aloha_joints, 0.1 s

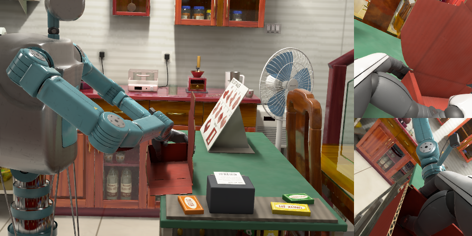R joints 64 16 -78 86 88 -39 -45, 439 117 30, 6 34 -94, -10 94 34, 4, tips 15 32 123, 20 50 124, 6 51 124. L joints 44 54 -68 103 69 0 67, 507 107 59, 5 -95 -31, -99 -8 7, 78, tips 32 -2 125, 21 -94 126, 4 -96 125. Torso joints 267. Base. Camera 565 -1669 510, -4 98 -19, 100 4 4
[0.760, 0.935, -1.180, 1.793, 1.208, -0.003, 1.165, 0.81, 0.032, -0.002, 0.125, 0.021, -0.094, 0.126, 0.004, -0.096, 0.125, 1.118, 0.272, -1.358, 1.509, 1.532, -0.682, -0.781, 0.04, 0.015, 0.032, 0.123, 0.020, 0.050, 0.124, 0.006, 0.051, 0.124, 0.267, 0.000, 0.000, 0.000]

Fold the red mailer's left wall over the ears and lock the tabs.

[0.692, 0.902, -1.132, 1.769, 1.168, 0.015, 1.128, 0.81, 0.015, -0.001, 0.125, 0.022, -0.093, 0.126, 0.004, -0.095, 0.125, 1.117, 0.267, -1.351, 1.496, 1.546, -0.681, -0.801, 0.00, 0.019, 0.063, 0.109, 0.019, 0.028, 0.111, 0.005, 0.039, 0.117, 0.266, 0.000, 0.000, 0.000]
